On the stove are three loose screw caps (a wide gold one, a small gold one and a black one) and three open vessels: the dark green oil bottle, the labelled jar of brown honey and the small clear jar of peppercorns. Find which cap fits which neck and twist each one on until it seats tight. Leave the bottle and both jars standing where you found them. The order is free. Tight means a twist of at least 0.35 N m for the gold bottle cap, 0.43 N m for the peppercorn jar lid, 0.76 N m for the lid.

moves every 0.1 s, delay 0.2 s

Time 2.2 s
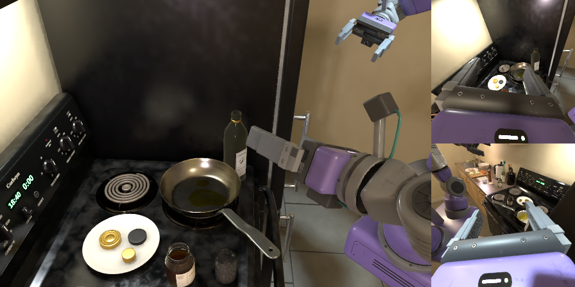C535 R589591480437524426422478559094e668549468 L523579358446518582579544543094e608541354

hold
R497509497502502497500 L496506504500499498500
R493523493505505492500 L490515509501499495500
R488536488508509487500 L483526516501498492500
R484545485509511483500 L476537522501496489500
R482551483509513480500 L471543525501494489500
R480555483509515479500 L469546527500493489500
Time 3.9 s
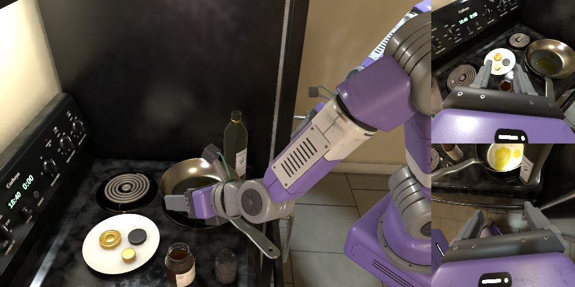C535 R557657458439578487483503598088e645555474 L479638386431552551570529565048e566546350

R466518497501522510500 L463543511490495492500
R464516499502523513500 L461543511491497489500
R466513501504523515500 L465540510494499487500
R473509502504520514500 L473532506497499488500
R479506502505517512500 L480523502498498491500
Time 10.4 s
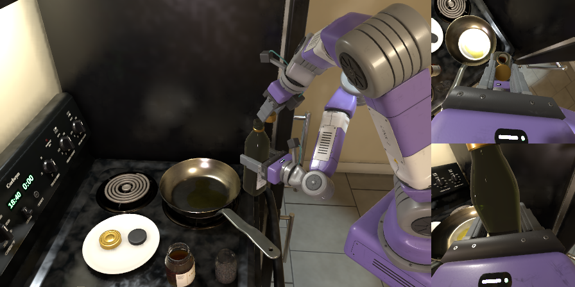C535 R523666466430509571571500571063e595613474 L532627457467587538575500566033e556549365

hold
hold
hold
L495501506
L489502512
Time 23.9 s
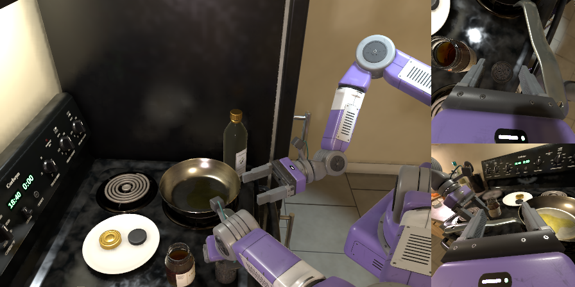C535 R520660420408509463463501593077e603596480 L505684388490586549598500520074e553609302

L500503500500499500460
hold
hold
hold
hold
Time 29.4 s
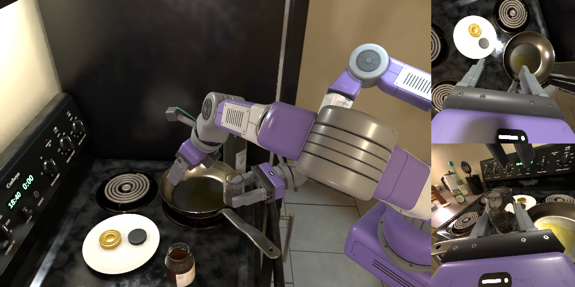C535 R507660414408509463463500593051e597600473 L477644416458587527553500585074e540570338

L458539496499471501500
L459541496499471500500
L464543497500473501500e474542530
L471546497500478501500
L480543498500485501500
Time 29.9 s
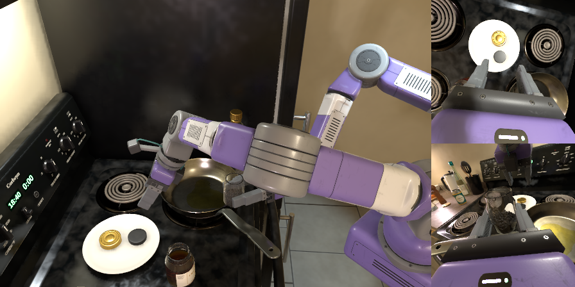C535 R506660415408509463463500593051e597600473 L454663414451587500500500600060e524585354

L489533499499492501500
L496520500499496500500
L500509500500499500500
hold
hold
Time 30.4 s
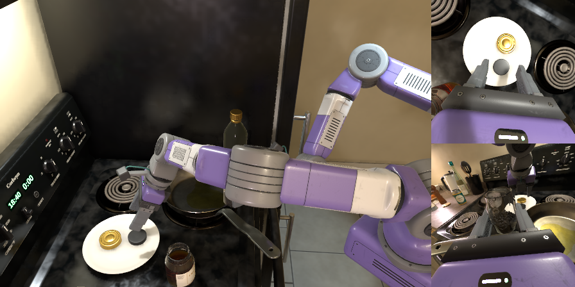C535 R506660415408509463463500593051e597600473 L446680413452587490479500598060e517601364

hold
hold
hold
hold
L496511499
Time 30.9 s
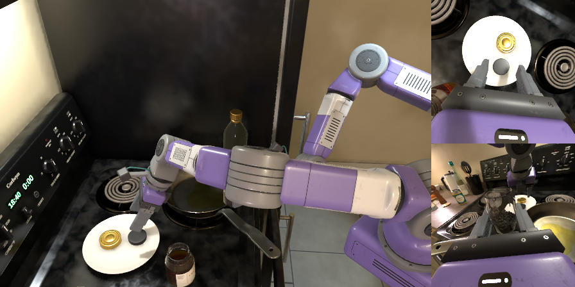C535 R506660415408509463463500593051e597600473 L446681413451587490480500598060e517601364

L493523498
L493529498
L495527499
L498523499
L500517500500500501460
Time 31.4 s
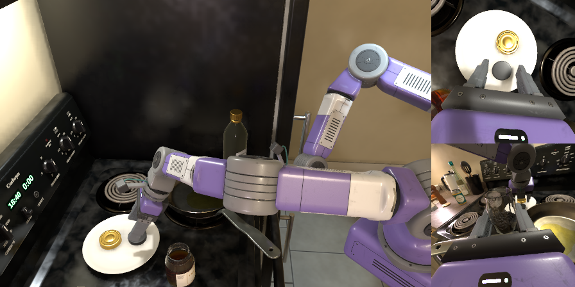C535 R506660415408509463463500593051e596600473 L443691412452587490480500598060e516607365

L501510500500500500460
L500503500500500500460
hold
L500500500500500500460
L500500500500500500490
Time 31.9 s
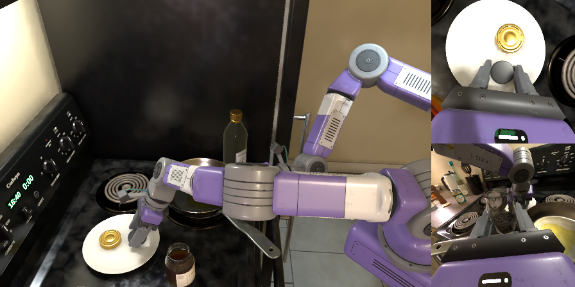C535 R506660415408509463463500593051e597600473 L443697412451587490480500598050e515612367

L500498500500500500490
L500488500500501500490
L501476500500503500500
L502463500500507500500e504477486
L505452501500510500500e507470481
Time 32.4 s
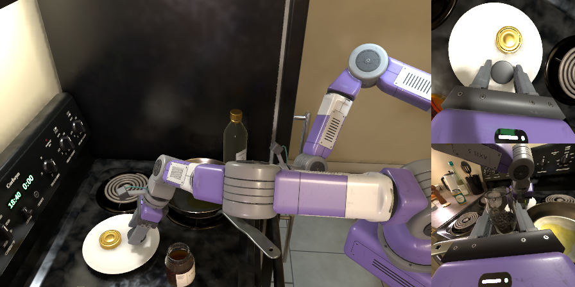C535 R506660415408509463463500593051e597600473 L443693412451587491481500598049e516611366

L512448502500515500500
L519449504500520499500
L526453504500523499500
L531458504500526500500
L535464504500528500500e522472470
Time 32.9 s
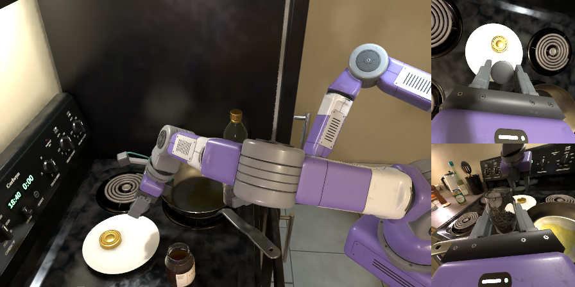C535 R506660415408509463463500593051e597600473 L450667413450587505509500600049e521593356

L537469505500529499500
L538472505500529499500
L540474505501529499500
L543476504501529499500
L546478503500528499500e517498473
